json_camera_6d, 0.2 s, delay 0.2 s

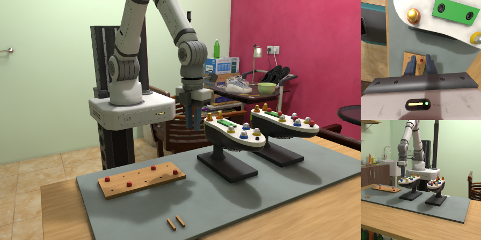R 41 17 875, 2 95 31, 70 21 -68, 23. Base. Camera 445, -2 -95 -30
{"arm": {"position": [0.041, 0.017, 0.875], "rotation": [0.709, -0.237, 0.664, 0.705, 0.207, -0.678], "gripper": 0.023}, "base": [0.000, 0.000, 0.000]}

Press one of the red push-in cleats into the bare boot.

{"arm": {"position": [-0.008, 0.090, 0.852], "rotation": [0.684, -0.232, 0.691, 0.729, 0.201, -0.654], "gripper": 0.023}, "base": [0.000, 0.000, 0.000]}
